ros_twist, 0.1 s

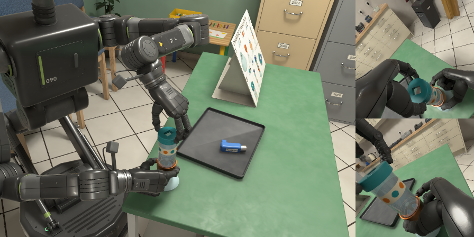R 542 66 77, -33 88 -34, 93 36 0, 35, tips 15 13 125, 15 79 125, 6 45 63, -10 42 56, -22 41 51. L 540 72 194, 0 1 -100, -97 -22 -1, 52, tips 14 -11 125, 25 -78 126, 6 -79 126, -10 -43 56, -22 -42 51. Base. Camera 986 -378 729, -54 58 -61, 70 71 6

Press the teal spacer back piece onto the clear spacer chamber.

right_twist: {linear: {x: -0.003, y: 0.000, z: 0.002}, angular: {x: 0.00, y: 0.00, z: 0.00}}
right_gripper: {position: 0.020}
right_thumb: {thumb_x: 0.000, thumb_y: 0.000, thumb_z: 0.000}
right_index: {index_x: 0.000, index_y: 0.000, index_z: 0.000}
right_middle: {middle_x: 0.000, middle_y: 0.000, middle_z: 0.000}
right_ring: {ring_x: 0.000, ring_y: 0.000, ring_z: 0.000}
right_little: {little_x: 0.000, little_y: 0.000, little_z: 0.000}
left_twist: {linear: {x: 0.000, y: 0.001, z: 0.017}, angular: {x: 0.00, y: 0.00, z: 0.00}}
left_gripper: {position: 0.055}
left_thumb: {thumb_x: -0.002, thumb_y: 0.017, thumb_z: 0.003}
left_index: {index_x: 0.000, index_y: 0.000, index_z: 0.000}
left_middle: {middle_x: 0.000, middle_y: -0.017, middle_z: 0.005}
left_ring: {ring_x: 0.000, ring_y: 0.000, ring_z: 0.000}
left_little: {little_x: 0.000, little_y: 0.000, little_z: 0.000}
cmd_vel: {linear: {x: 0.000, y: 0.000}, angular: {z: 0.00}}
